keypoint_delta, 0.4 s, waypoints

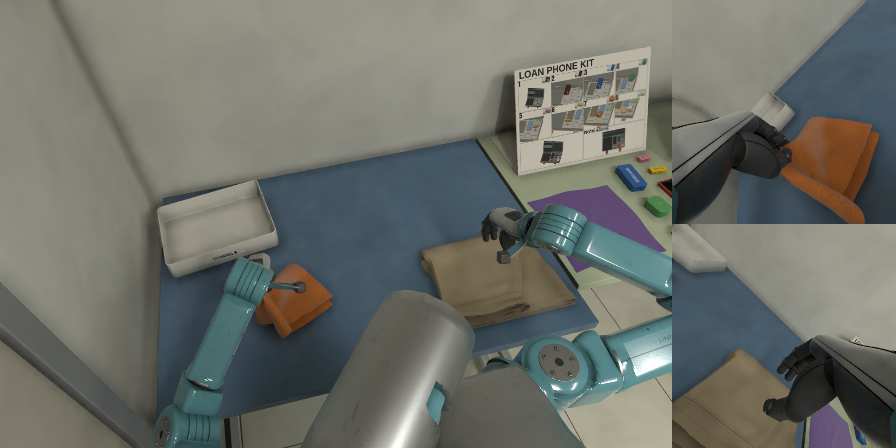R 293 789 622, -2 100 8, -22 -9 97, 41, tips 15 18 124, 22 75 126, 4 75 125. L -198 853 575, -1 100 3, 22 3 -97, 1, tips 20 -57 116, 22 -77 129, 4 -70 126. Base. Camera 1781, -4 75 66, 100 6 0

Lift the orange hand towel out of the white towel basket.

R500500500499499504501500496t500501500i500500500m500500500 L451545563501499499503500490t500496497i500504500m500504499
